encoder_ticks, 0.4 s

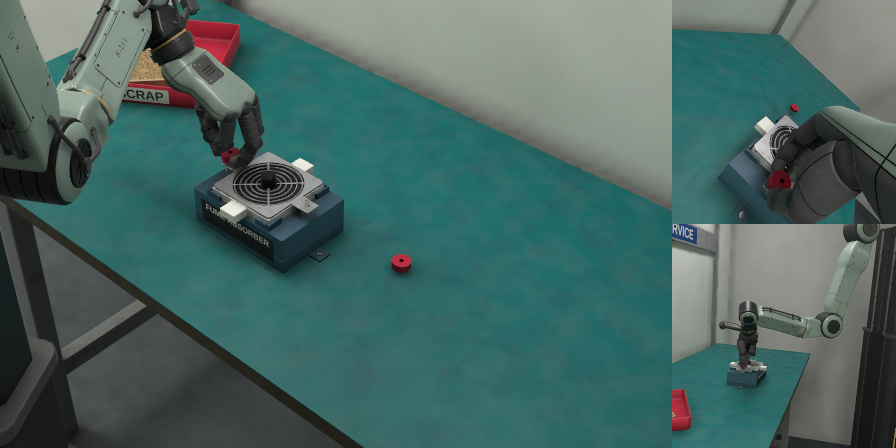R joints -1 10 93 -38 -112 97, 512 -118 102, 0 -1 -100, -31 -95 1, 18, tips 20 37 148, 31 74 150, 8 75 149, -13 52 67. Torso joints 834. Base. Camera -693 -530 992, 76 16 -63, 21 -98 1
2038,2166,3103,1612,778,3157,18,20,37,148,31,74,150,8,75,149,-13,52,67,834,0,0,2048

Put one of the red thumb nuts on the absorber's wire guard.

2039,2156,3116,1613,794,3126,20,20,36,148,31,75,150,8,76,149,-13,52,67,834,0,0,2048
